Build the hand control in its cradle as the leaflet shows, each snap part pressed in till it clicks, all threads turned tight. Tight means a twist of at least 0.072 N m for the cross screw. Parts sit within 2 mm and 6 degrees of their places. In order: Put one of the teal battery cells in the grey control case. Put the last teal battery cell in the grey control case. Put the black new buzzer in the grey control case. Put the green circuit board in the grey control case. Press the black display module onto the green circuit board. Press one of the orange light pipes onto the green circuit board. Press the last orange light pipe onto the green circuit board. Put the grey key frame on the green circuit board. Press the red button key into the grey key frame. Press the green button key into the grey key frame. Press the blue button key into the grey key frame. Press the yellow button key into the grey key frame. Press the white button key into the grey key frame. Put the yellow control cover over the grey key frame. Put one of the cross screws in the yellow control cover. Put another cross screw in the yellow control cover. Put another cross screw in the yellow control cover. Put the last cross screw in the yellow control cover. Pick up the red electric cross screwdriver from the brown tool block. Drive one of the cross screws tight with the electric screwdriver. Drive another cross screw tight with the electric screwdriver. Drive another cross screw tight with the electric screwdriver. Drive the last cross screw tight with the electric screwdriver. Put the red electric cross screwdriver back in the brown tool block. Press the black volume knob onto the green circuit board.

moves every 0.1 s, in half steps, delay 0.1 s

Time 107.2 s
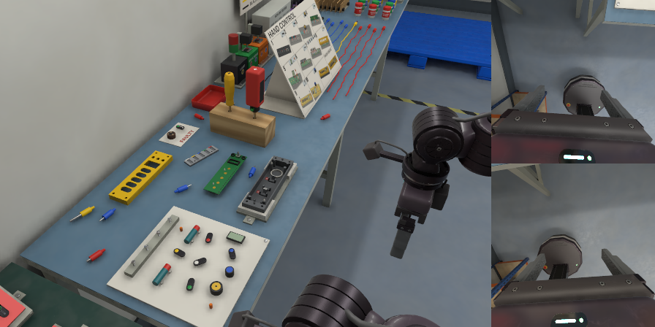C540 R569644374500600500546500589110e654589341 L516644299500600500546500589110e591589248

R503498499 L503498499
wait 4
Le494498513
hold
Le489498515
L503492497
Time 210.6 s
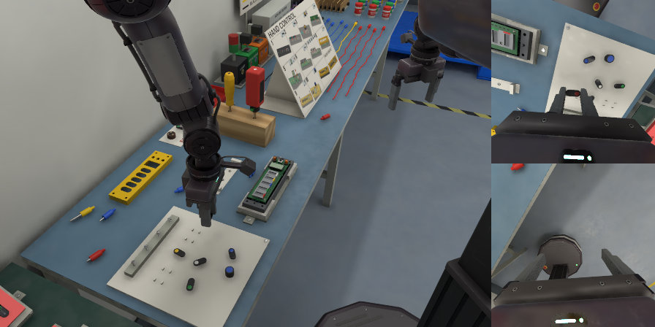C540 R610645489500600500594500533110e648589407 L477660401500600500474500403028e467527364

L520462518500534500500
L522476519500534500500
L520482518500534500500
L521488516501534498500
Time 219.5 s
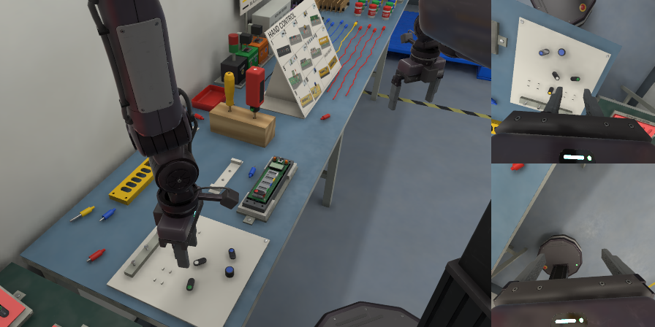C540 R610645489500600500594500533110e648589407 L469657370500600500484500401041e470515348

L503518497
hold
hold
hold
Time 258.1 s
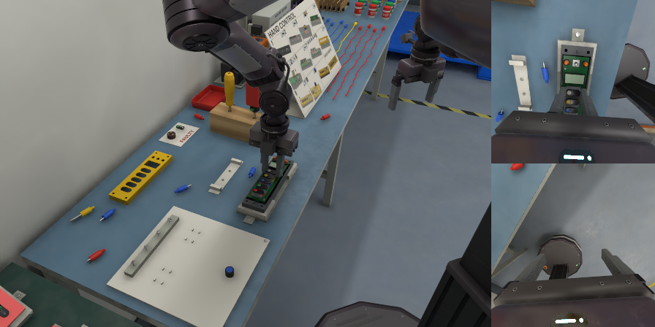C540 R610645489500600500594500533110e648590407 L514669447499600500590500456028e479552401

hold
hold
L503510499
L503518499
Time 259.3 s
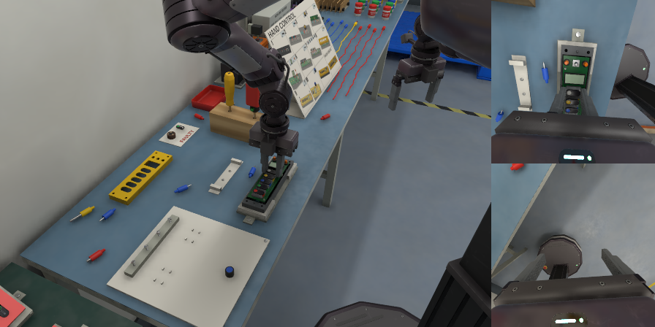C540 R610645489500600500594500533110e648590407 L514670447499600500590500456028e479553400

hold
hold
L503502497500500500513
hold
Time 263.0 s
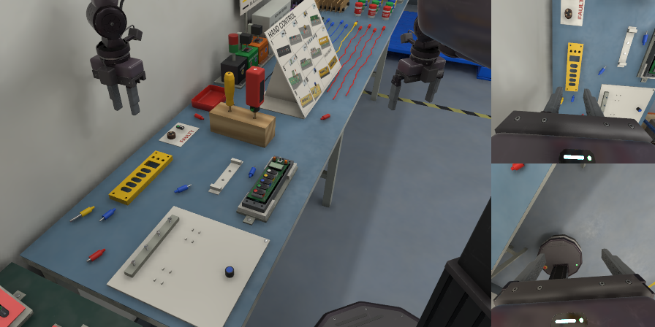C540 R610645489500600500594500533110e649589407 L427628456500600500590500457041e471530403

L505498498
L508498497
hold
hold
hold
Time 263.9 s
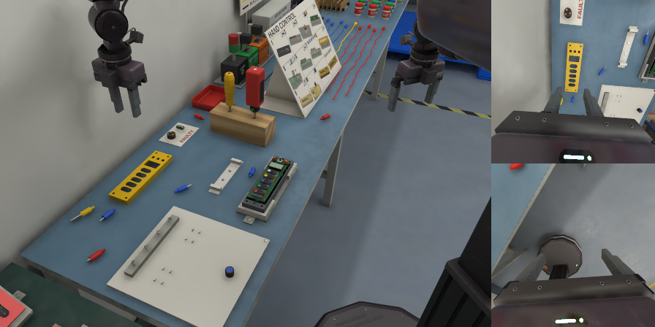C540 R610647489500600500595500533110e649590407 L427630456500600500590500457041e471531402

R503546499e500540504 L504544500e506546511
R503548499e500542504 L503548499e507550514
R503546499e497542505 L503544497e506548511
R501542498e497542505 L503540497e503544508
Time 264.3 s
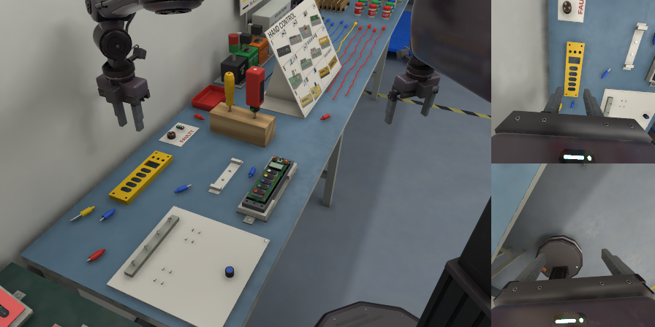C540 R610657489500600500594500533110e649599407 L427640456500600500590500457041e471540403

R501538498e498542504 L503536497e504542506
R503538499e498542504 L503536497e504542506
R503540499e498542504 L503538497e503544508
R503542499e497542505 L505540498e505546509
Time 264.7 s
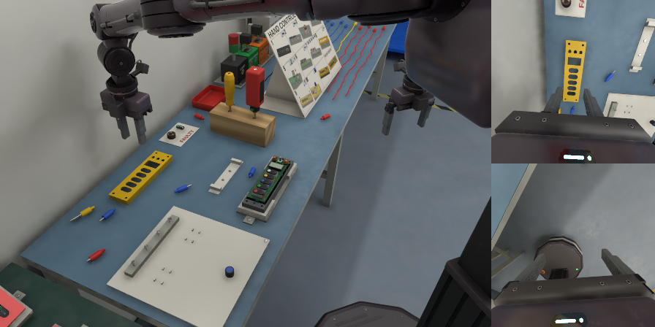C540 R610666489500600500594500533110e649608407 L427650456500600500590500457041e471549403

R503538499e498540504 L504536500e504544506
R503536499e498540504 L503534499e504540506
R501538498e498542504 L503536497e503542508
R503534499e498542504 L503532497e502540505
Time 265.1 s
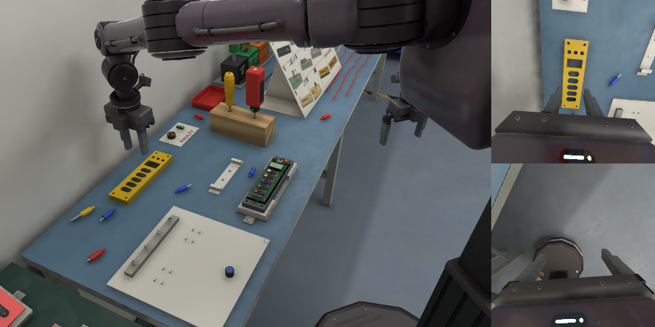C540 R610677489500600500594500533110e649620407 L427660456500600500590500457041e471560403

R503524499e498536504 L503522497e499532502
Re498520504 Le501518503
hold
hold
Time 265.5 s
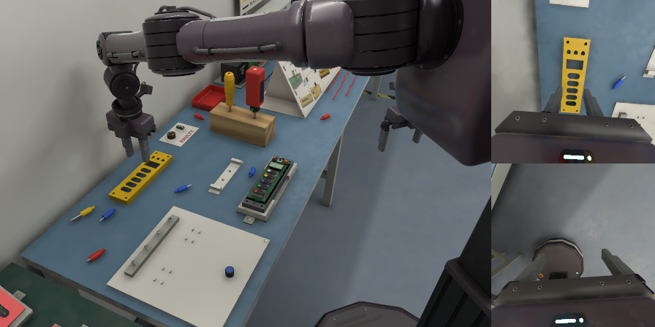C540 R610680489500600500594500533110e649625407 L427663456500600500590500457041e471564402

hold
hold
L503514497500500500534
L503528497
L503538497
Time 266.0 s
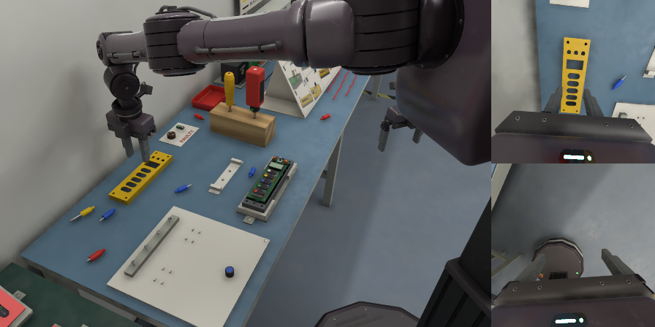C540 R610680489500600500594500533110e649624407 L427664456500600500590500457041e471565403

L503542499
L504544500
L504544500
L504538495
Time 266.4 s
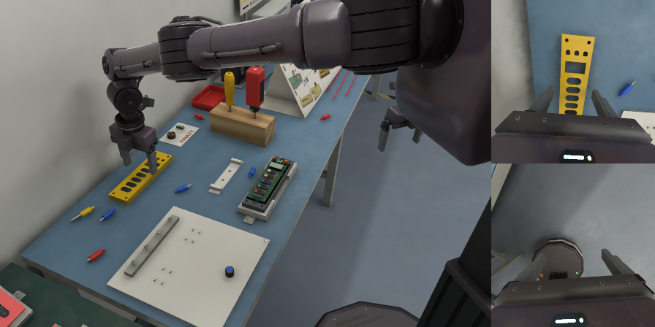C540 R610680489500600500594500533110e649624407 L427673456500600500590500457075e475571409

L503526497
Le519514520
hold
L504496495
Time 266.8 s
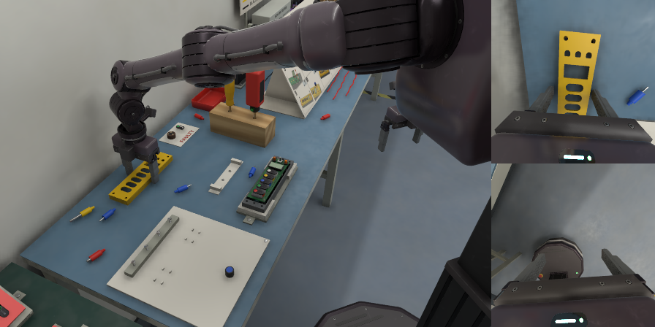C540 R610680489500600500594500533110e649624407 L427680456500600500590500457075e482577416

hold
hold
hold
hold
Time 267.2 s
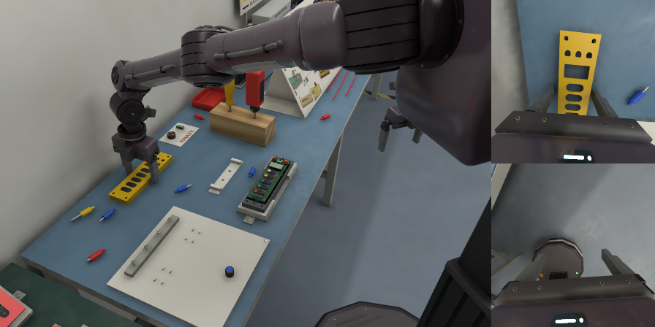C540 R610680489500600500594500533110e649624407 L427680456500600500590500457075e482577416

L507496494
L506494492
L505494494
hold
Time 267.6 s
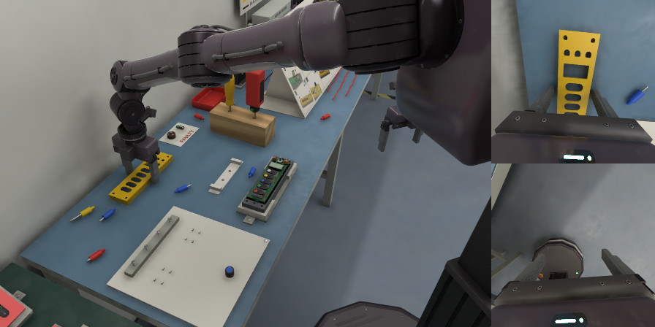C540 R610680489500600500594500533110e649624407 L427680456500600500590500457075e480576415

L508496497500502500500
L506496496
L504496495500500500460
L506496496500500500460
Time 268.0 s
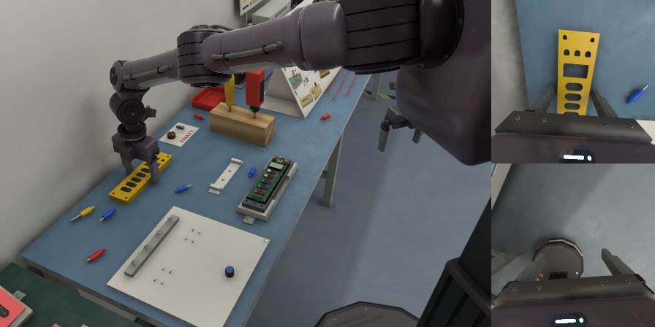C540 R610680489500600500594500533110e649624407 L427680456500600500590500456075e480576414

L506496496500500500460
hold
L506496496502500501460
L506496496502500501490
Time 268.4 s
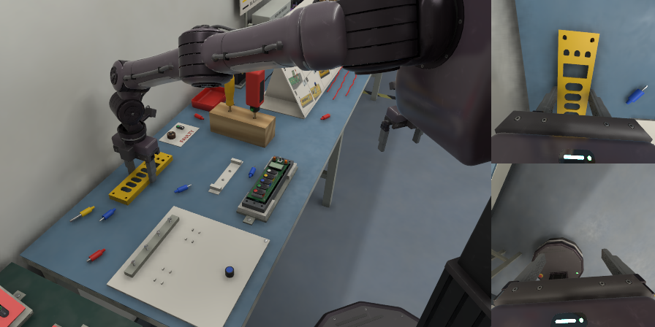C540 R610680489500600500594500533110e649624407 L427680456500600500590500456057e480576414

L504490495500500500490
L504474495500500500490
L505452498
L505430498
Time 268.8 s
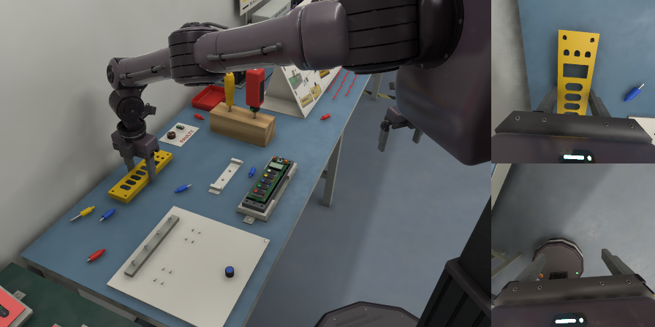C540 R610680489500600500594500533110e649624407 L427676456500600500590500456057e478574411

L506430496
L504444495
L505466498
L504484500
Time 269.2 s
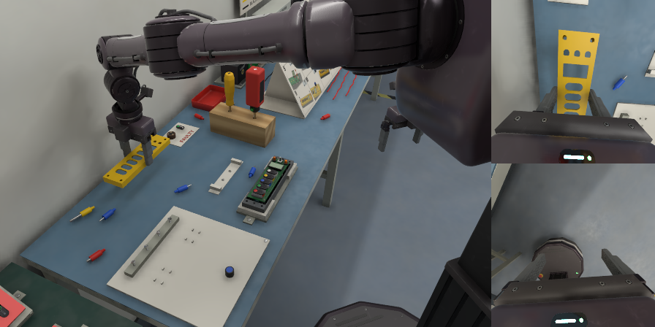C540 R610680489500600500594500533110e649624407 L427664455500600500590500456057e471566402

hold
hold
hold
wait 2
L503498499
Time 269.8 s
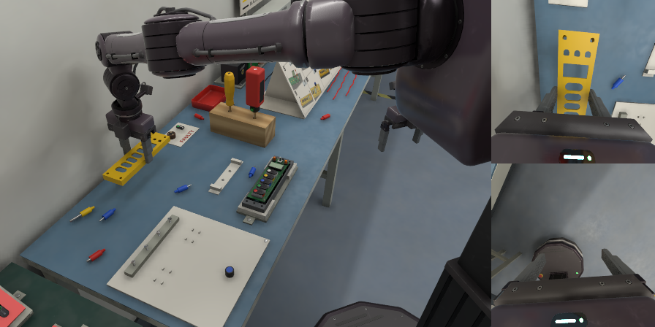C540 R610680489500600500594500533110e649624407 L427663455500600500590500456057e470565402

hold
L503498499
hold
hold
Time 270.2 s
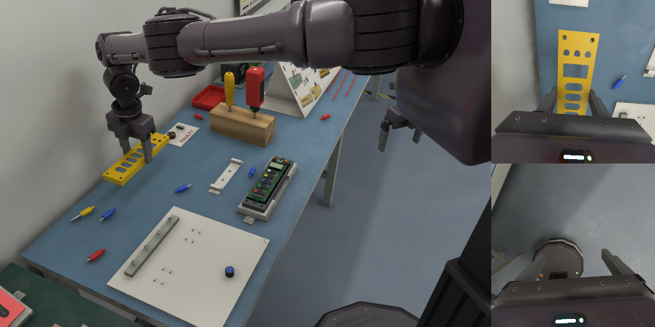C540 R610680489500600500594500533110e649624407 L427663456500600500590500456057e471565402

hold
R503492499e497492505 L503490497e504494511
R503480499e497480505 L503476497e504480511
R501466498e497468505 L504462500e504468511
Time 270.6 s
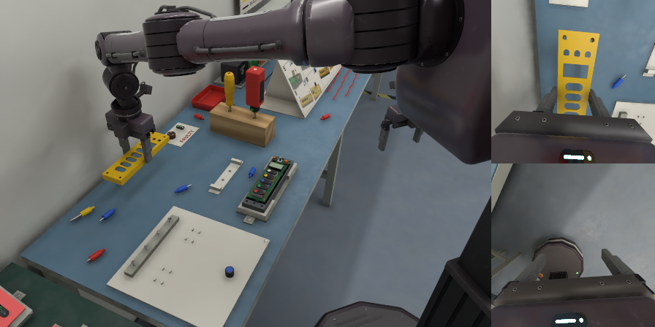C540 R610678489500600500594500533110e649622407 L427661456500600500590500456057e471563402

R501456498e497462505 L503454497e503462508
R503448499e497460505 L503446497e500456504
R503452499e497460505 L503448497e502458505
R503456499e497460505 L503452497e503460508
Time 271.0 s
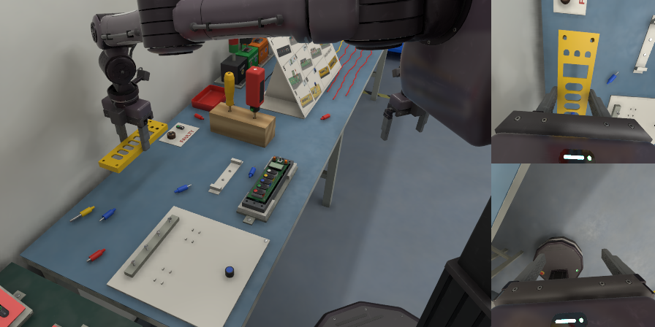C540 R610668489500600500594500533110e648616407 L427652456500600500590500456057e470555402

R503458499e497460505 L503456497e505462509
R503460499e497460505 L504456500e505462509
R503460499e497460505 L505458498e505464509
R501460498e500460504 L505458498e504462511
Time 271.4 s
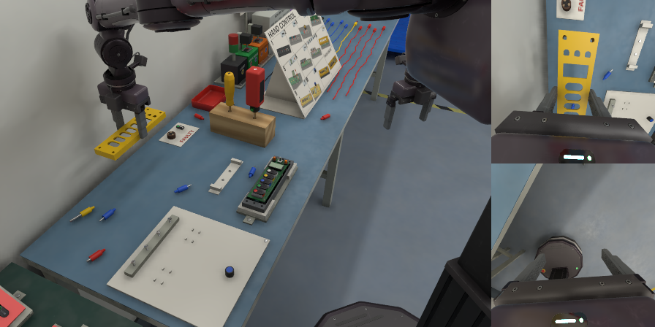C540 R610659489500600500595500533110e648607407 L427642456500600500590500456057e470546402

R501460498e500460504 L503458497e504462511
R503462499e497460505 L503458497e504462511
R503460499e497460505 L503458497e505462509
R503460499e498460504 L503458497e505464509
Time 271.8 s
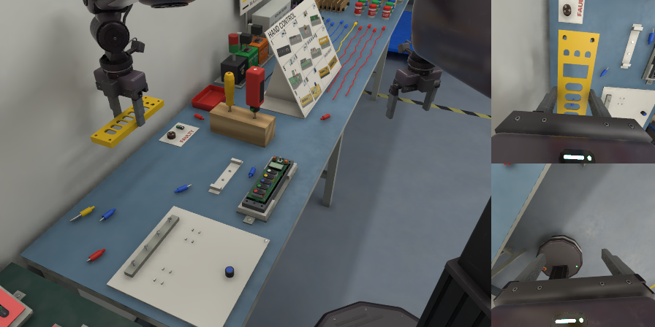C540 R610651489500600500595500533110e648598407 L427634456500600500590500456057e470537402

R503468499e500460504 L503464497e508468512
R503480499e500470504 L505478498e507478514
R503492499
hold
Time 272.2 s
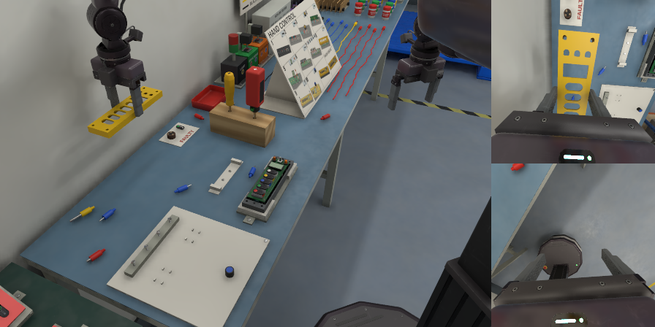C540 R609645489500600500595500533110e649589407 L427628456500600500590500456057e471530402

hold
hold
hold
L520500494
L539508492
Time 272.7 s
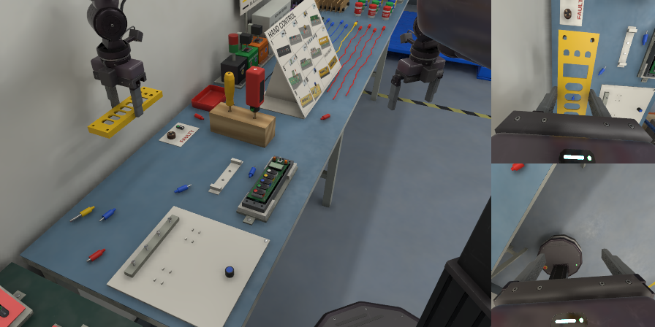C540 R609645489500600500594500533110e649589407 L427628456500600500590500456057e471530402

L560516488
L581524487
L595528484
L600530484
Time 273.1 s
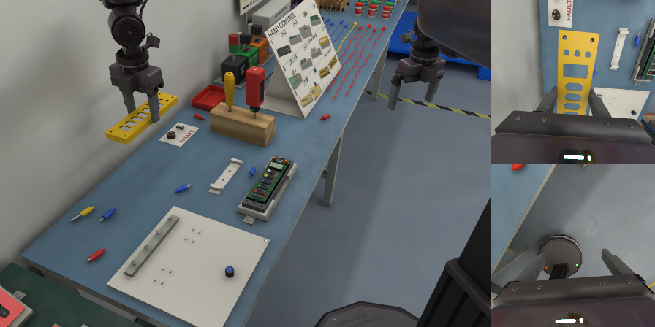C540 R609645489500600500594500533110e649589407 L439632454500600500590500456057e468530393

L602530485
L602532485
L602532485
L600530484e503510503
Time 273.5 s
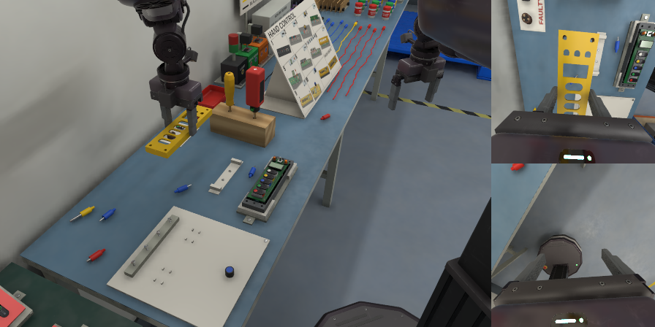C540 R610645489500600500594500533110e649589407 L461640451500600500590500456057e467533386

L600530484
L599530486500500500500
L601532482
L600532484
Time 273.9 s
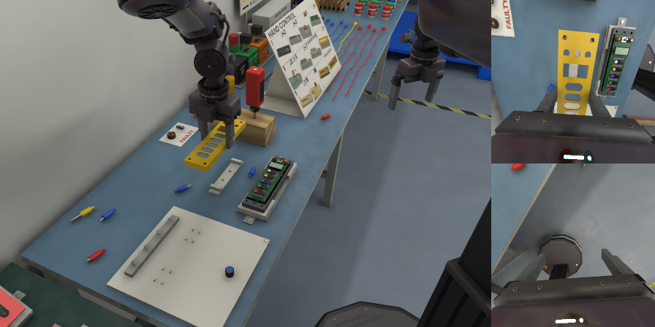C540 R610645489500600500594500533110e649589407 L483647447500600500590500456057e468536387

L599536486
L594540486
L581550487
L562556489
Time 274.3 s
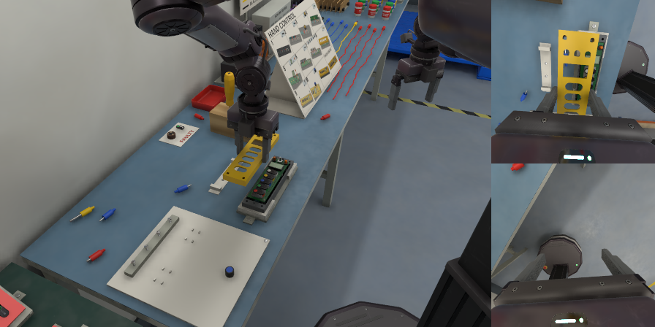C540 R610645489500600500594500533110e649589407 L504655444500600500590500456057e472543391

L536550493
L512536497e516518518
L503518499
L501504498
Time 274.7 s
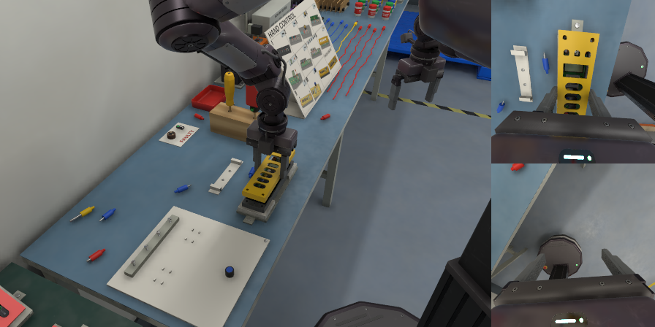C540 R610645489500600500594500533110e649589407 L512666443500600500590500456057e476550395

hold
hold
hold
hold
L500498500
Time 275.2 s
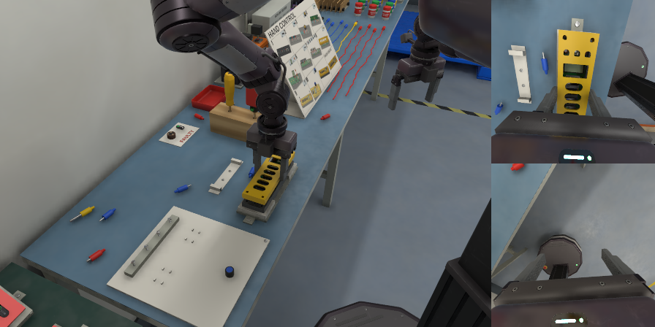C540 R610645489500600500594500533110e649589407 L512667443500600500590500456057e477550396

L499498502
hold
hold
hold
L503504499
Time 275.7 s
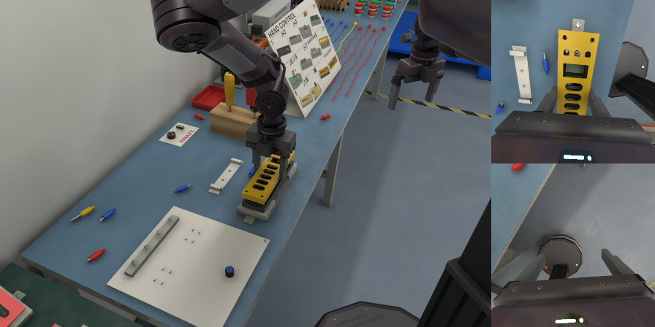C540 R610645489500600500594500533110e649589407 L512667443500600500590500456057e477550396

L502510501
L502514501
L503514499
L502512496
